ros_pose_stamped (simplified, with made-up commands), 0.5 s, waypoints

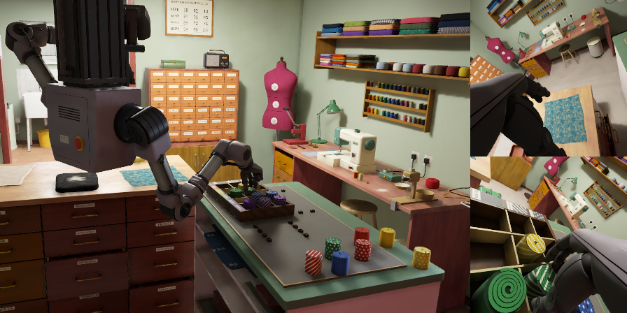R 580 -213 979, 14 -6 -99, 94 32 11, 58, tips 15 10 125, 24 83 125, 5 83 126, -11 40 65, -27 38 58. L 416 414 1378, 0 0 -100, -100 0 0, 96, tips 15 12 123, 26 -105 124, 5 -106 125, -16 -106 122, -40 -102 103. Base. Camera -804 -1260 1545, 75 61 -24, 64 -77 3
right_pose: {position: {x: 0.5800, y: -0.2131, z: 0.9789}, orientation: {x: 0.583, y: 0.809, z: 0.016, w: 0.074}}
right_gripper: {position: 0.0580}
right_thumb: {thumb_x: 0.0147, thumb_y: 0.0099, thumb_z: 0.1246}
right_index: {index_x: 0.0238, index_y: 0.0829, index_z: 0.1255}
right_middle: {middle_x: 0.0050, middle_y: 0.0828, middle_z: 0.1256}
right_ring: {ring_x: -0.0113, ring_y: 0.0402, ring_z: 0.0646}
right_little: {little_x: -0.0272, little_y: 0.0384, little_z: 0.0576}
left_pose: {position: {x: 0.4158, y: 0.4140, z: 1.3779}, orientation: {x: -0.707, y: 0.707, z: 0.000, w: 0.000}}
left_gripper: {position: 0.0960}
left_thumb: {thumb_x: 0.0150, thumb_y: 0.0120, thumb_z: 0.1231}
left_index: {index_x: 0.0259, index_y: -0.1054, index_z: 0.1244}
left_middle: {middle_x: 0.0050, middle_y: -0.1062, middle_z: 0.1253}
left_ring: {ring_x: -0.0161, ring_y: -0.1063, ring_z: 0.1217}
left_little: {little_x: -0.0397, little_y: -0.1020, little_z: 0.1032}
base: {forward: 0.0000, left: 0.0000, turn_left: 0.000}

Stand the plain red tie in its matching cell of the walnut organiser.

right_pose: {position: {x: 0.5798, y: -0.2145, z: 0.9789}, orientation: {x: 0.583, y: 0.809, z: 0.016, w: 0.074}}
right_thumb: {thumb_x: 0.0147, thumb_y: 0.0101, thumb_z: 0.1246}
right_index: {index_x: 0.0239, index_y: 0.0831, index_z: 0.1255}
right_middle: {middle_x: 0.0050, middle_y: 0.0836, middle_z: 0.1256}
right_ring: {ring_x: -0.0114, ring_y: 0.0401, ring_z: 0.0659}
right_little: {little_x: -0.0274, little_y: 0.0380, little_z: 0.0594}
base: {forward: -0.0001, left: -0.0002, turn_left: 0.000}
